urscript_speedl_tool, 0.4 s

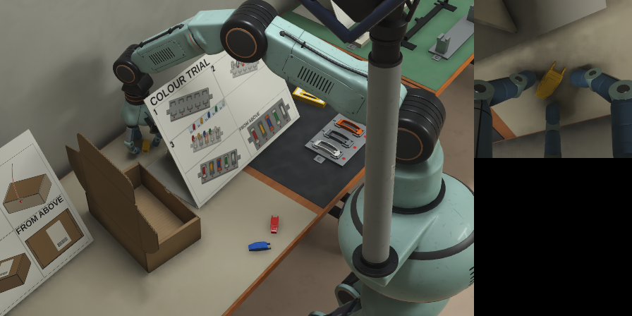R -236 1308 1350, 1 100 0, -100 1 0, 44, tips 0 -30 146, 26 15 147, -26 15 147. Base. Camera 2131, 0 71 70, 100 0 0

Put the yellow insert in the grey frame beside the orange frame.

speedl(in_tool([0.000, 0.001, 0.016, 0.00, 0.00, 0.00]), a=5)
rq_move(177)
set_thumb([0.000, 0.000, 0.000])
set_index([0.000, 0.000, 0.000])
set_middle([0.000, 0.000, 0.000])
set_base([0.000, 0.000, 0.000])
